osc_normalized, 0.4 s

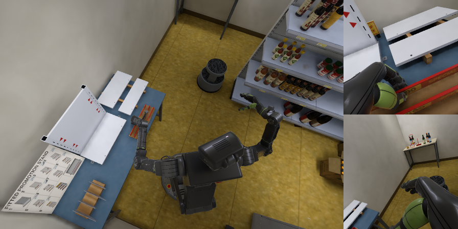R 391 -319 491, 36 79 -50, 92 -38 7, 96, tips 15 -12 123, 21 106 124, 4 106 125, -13 107 122, -28 104 102. L 531 413 45, 30 -17 -94, -49 -87 0, 1, tips 15 -39 124, 24 -55 125, 5 -55 125, -10 -40 60, -21 -39 54. Base. Camera -26 292 1394, 38 -13 -91, -15 -99 8

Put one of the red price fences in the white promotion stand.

[0.000, 0.000, 0.000, 0.000, 0.000, 0.000, -1.00, 0.000, 0.000, 0.000, 0.000, 0.000, 0.000, 0.000, 0.000, 0.000, 0.000, 0.000, 0.000, 0.000, 0.000, 0.000, -0.001, -0.001, 0.055, 0.000, 0.000, 0.000, 1.00, 0.000, 0.000, 0.000, 0.000, 0.000, 0.000, 0.000, 0.000, 0.000, 0.000, -0.003, -0.008, -0.004, -0.007, -0.015, 0.000, 0.000, 0.000]
